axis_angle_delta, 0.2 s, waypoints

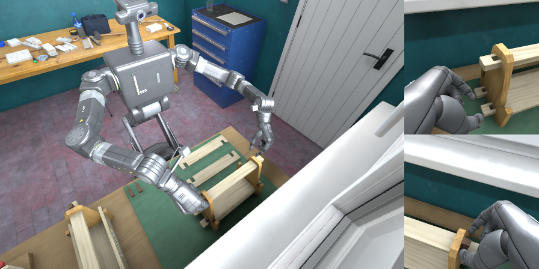R 692 -117 232, -4 49 -87, 100 1 -4, 17, tips 15 24 124, 15 70 126, 7 43 74, -10 40 66, -22 39 60. L 626 237 155, 1 -58 -82, -100 -2 0, 14, tips 15 -26 125, 16 -67 125, 7 -43 74, -10 -41 66, -21 -39 60. Base. Camera 908 -284 880, -52 39 -75, 59 81 1

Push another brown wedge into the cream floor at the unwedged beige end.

right position: -1.3 -0.1 0.9; rotation: -0.23 0.95 -0.21 0.1; gripper: 1.7; thumb: 0.0 -0.1 0.0; index: 0.0 0.0 0.0; middle: 0.0 0.0 0.0; ring: 0.0 0.0 0.0; little: 0.0 0.0 0.0
left position: 0.0 0.0 0.0; gripper: 1.4; thumb: 0.0 0.0 0.0; index: 0.0 0.0 0.0; middle: -0.1 0.0 0.0; ring: 0.0 0.0 0.0; little: 0.0 0.0 -0.1
base: 0.0 0.0 0.0
